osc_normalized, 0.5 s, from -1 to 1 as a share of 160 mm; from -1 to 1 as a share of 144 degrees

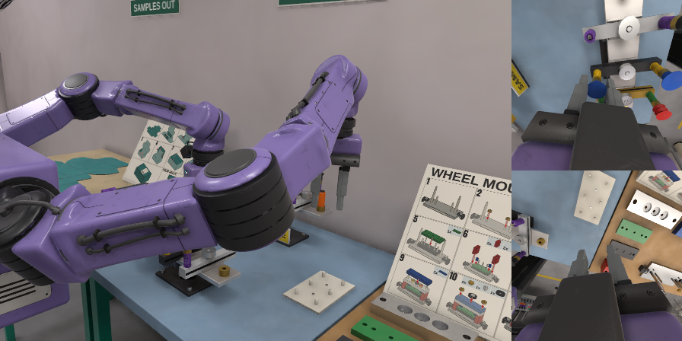R 509 -393 232, 0 1 -100, 55 -84 0, 34. L 446 -125 132, 0 0 -100, -96 29 0, 30. Base. Camera -80 -779 477, 69 67 -27, 70 -71 4

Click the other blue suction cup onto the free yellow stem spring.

[0.000, 0.000, 0.000, 0.000, 0.000, 0.000, 0.28, -0.001, 0.000, -0.077, 0.000, 0.000, 0.000, 1.00, 0.000, 0.000, 0.000]
